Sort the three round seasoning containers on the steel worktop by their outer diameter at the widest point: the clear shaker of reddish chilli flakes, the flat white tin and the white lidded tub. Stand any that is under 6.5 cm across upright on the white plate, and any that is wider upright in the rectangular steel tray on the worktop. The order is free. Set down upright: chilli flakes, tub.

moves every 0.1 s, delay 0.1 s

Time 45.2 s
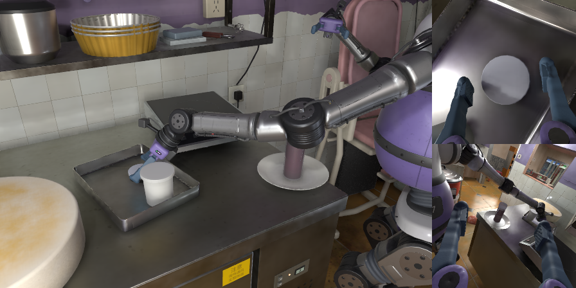C528 R607557571473507404404489527100e682605612 L448635468434575505508500600100e557584431

L510456499
L506452500
L503453500
L502457500
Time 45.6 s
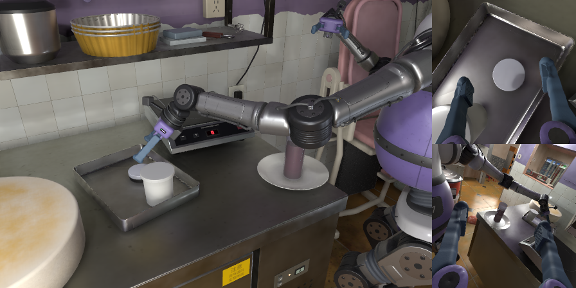C528 R607557571473507404404489527100e682605612 L451619468434575505508500600100e557579425

L501467500
L501478500
L500490500
L500497500
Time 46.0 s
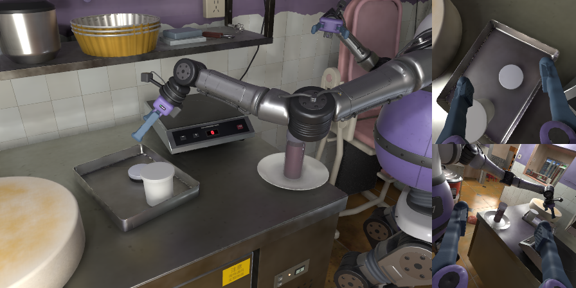C528 R607557571473507404404489527100e682605612 L452604468434575505508500600100e556574423

L500500500
hold
hold
hold
